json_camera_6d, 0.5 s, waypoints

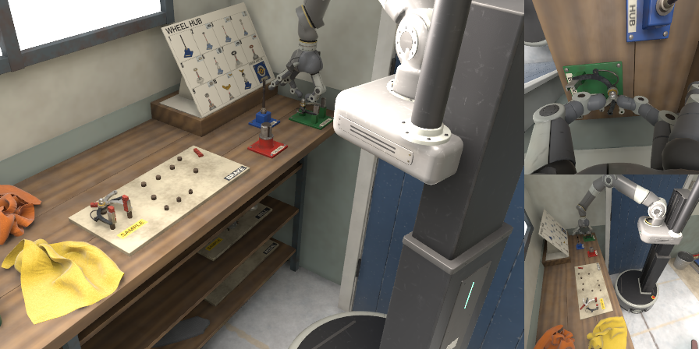R 144 -265 1704, -3 84 54, -73 -39 56, 16, tips 0 -21 158, 30 124 158, 0 18 160, -30 123 159. Base. Camera 768, 2 -84 -54
{"arm": {"position": [0.144, -0.265, 1.704], "rotation": [-0.682, 0.380, -0.625, -0.731, -0.387, 0.563], "gripper": 0.016, "thumb": [0.000, -0.021, 0.158], "index": [0.030, 0.124, 0.158], "middle": [0.000, 0.018, 0.160], "ring": [-0.030, 0.123, 0.159]}, "base": [0.000, 0.000, 0.000]}

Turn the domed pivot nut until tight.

{"arm": {"position": [0.145, -0.267, 1.705], "rotation": [0.326, 0.518, -0.791, -0.945, 0.156, -0.288], "gripper": 0.016, "thumb": [0.000, -0.022, 0.158], "index": [0.030, 0.124, 0.157], "middle": [0.000, 0.018, 0.160], "ring": [-0.030, 0.126, 0.157]}, "base": [0.000, 0.000, 0.000]}
